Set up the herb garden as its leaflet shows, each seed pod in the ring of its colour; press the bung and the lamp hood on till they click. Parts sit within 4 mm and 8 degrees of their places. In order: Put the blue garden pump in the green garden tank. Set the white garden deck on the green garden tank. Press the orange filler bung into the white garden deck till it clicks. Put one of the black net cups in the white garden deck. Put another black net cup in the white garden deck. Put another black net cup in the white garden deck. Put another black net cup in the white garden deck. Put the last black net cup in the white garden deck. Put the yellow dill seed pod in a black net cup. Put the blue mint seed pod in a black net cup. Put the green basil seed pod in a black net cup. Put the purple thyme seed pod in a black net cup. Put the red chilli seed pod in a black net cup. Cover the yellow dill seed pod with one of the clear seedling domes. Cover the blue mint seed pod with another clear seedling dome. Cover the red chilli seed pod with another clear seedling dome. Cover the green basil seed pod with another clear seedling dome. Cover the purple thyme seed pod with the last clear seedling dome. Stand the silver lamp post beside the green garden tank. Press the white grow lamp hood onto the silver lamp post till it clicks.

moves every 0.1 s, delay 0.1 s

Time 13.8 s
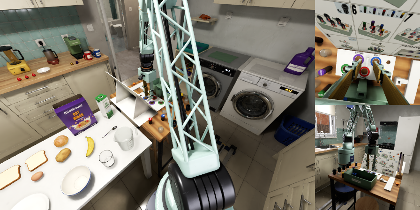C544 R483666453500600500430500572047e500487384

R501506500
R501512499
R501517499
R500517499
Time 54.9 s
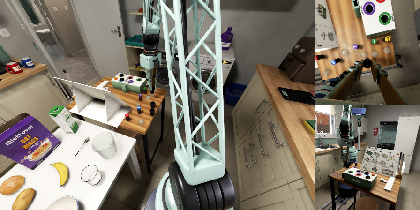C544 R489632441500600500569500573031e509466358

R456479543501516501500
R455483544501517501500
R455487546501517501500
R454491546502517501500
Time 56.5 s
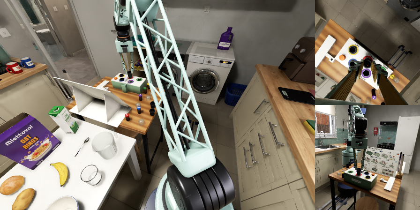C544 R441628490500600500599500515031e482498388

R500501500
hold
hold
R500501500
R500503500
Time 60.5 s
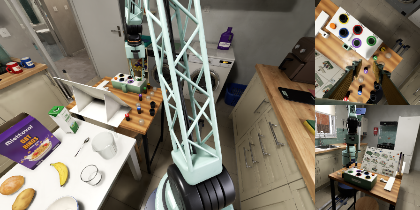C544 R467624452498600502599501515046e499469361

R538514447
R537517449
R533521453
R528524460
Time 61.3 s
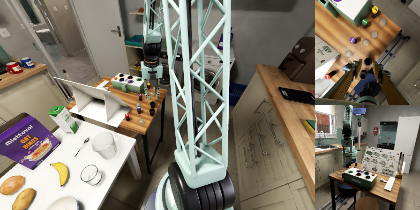C544 R492641417499600501599501515046e510460349

R501508499
R500503500
hold
hold
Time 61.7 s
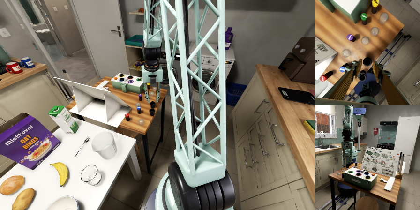C544 R492645416499600500599501515046e509462352

R499507500
R499513501
R500514501
R500509500
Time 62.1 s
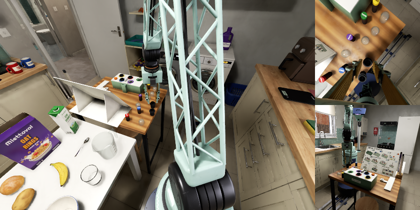C544 R492648416500600500599500515046e508464355

R500504499
R500502500
hold
hold
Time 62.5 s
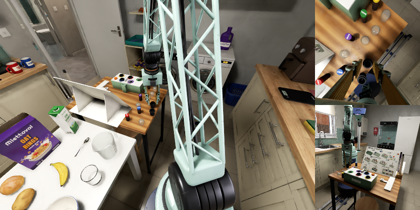C544 R492651416500600500599500515046e507465357

R500500500500500500481
hold
hold
hold
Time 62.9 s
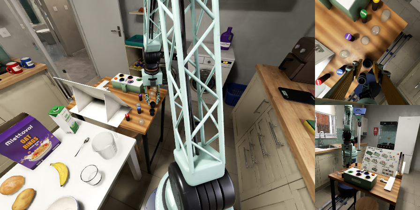C544 R492651416500600500599500515039e508465357

hold
hold
R500499500
R500492500
R498482502500499500500
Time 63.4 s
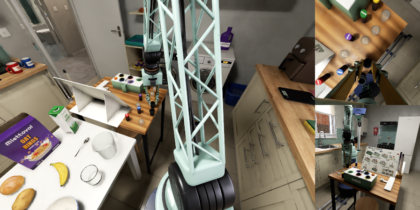C544 R492650416500600500599500515032e508465357

R493470508500497500500
R485462517499494500500
R475460529499490500500
R466464540499486500500
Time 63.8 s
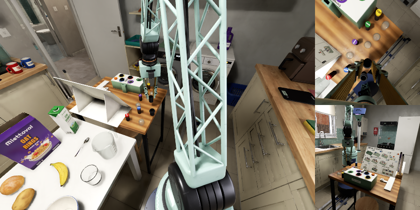C544 R488637421500600500598500522032e508461350

R461471547500484500500
R458477550500483500500
R457482550501483501500
R456487551502482502500
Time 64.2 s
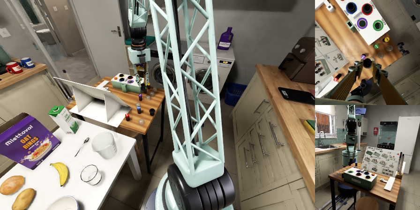C544 R472624441501600498590500544032e502464354

R456492551502482502500
R456496551502482502500
R460501546502484502500
R467506540502487502500
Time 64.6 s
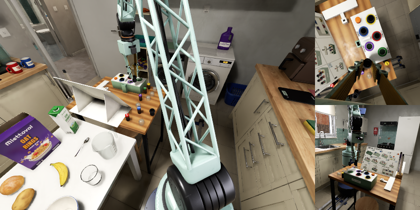C544 R454620462501600498575501566032e492475367

R475513529502490502500
R483517518502493501500
R492516509
R498512503
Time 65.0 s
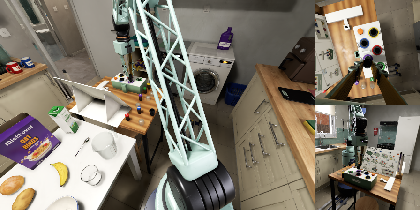C544 R445625473501600498566501575032e485486378

hold
R500502499501500501500
hold
hold
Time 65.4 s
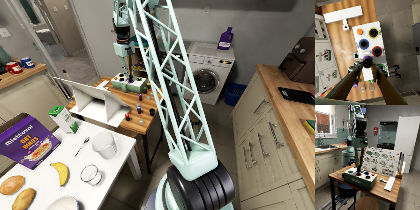C544 R444628473500600500566500575032e485486378

R500502501
R500503501
R500504501
R500504500
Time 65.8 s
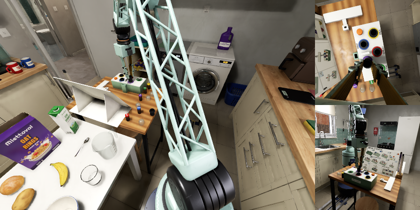C544 R444629473500600500566500575032e485487378

R500505500
R500507500
R500511500
R500514500
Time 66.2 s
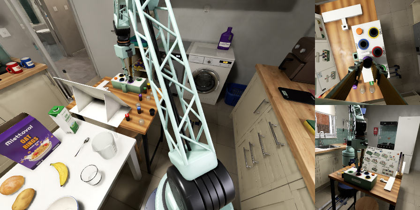C544 R444631473500600500566500575032e484488379

R499516500
R500514499
R500510499
R500506500
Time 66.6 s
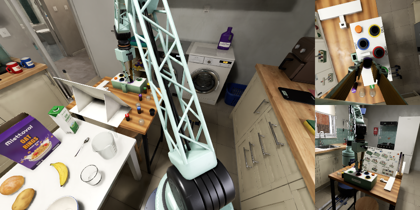C544 R444638473500600499566500575032e483490381

R500503501
R500502500
R500501500
hold
hold
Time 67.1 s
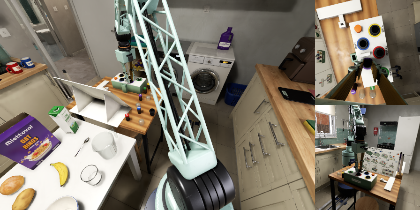C544 R444639473500600500566500575032e483491382

R500500500500500500514
hold
hold
hold
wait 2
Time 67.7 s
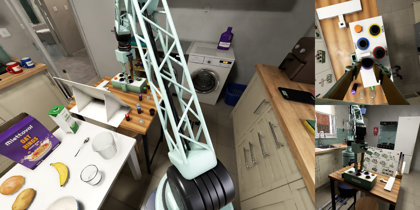C544 R444639473500600500566500575046e483491382

R500496500
R501488499
R505480492
R513474480
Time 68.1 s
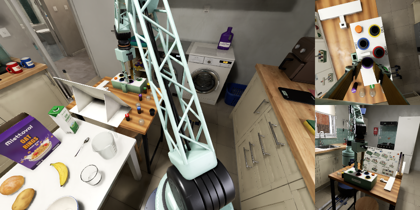C544 R445636473500600500566500575046e483490381

R522475466
R530481454
R534489446
R535495443
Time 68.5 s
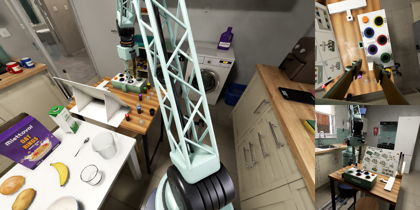C544 R455627457499600501566500575046e490477368

R535500443
R536503444
R536506444
R536509444
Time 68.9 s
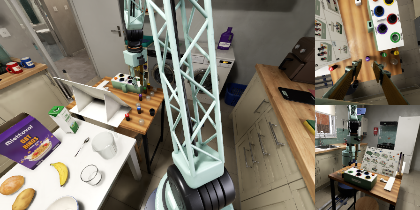C544 R470627433499600502566499575046e499463352

R535512445
R534515446
R531518451
R527521458
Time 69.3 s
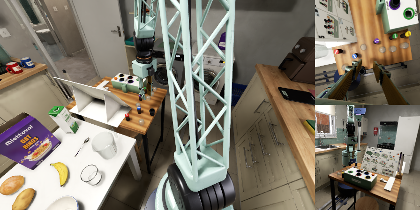C544 R484633410498600502566500575046e507456339

R520522468
R512524480
R506521490
R503516496
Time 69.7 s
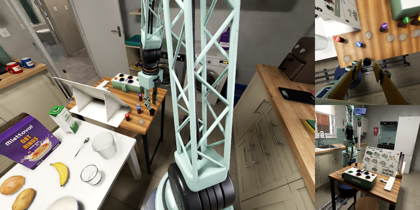C544 R491642398499600501566500575046e509455339

R501508499
hold
hold
hold
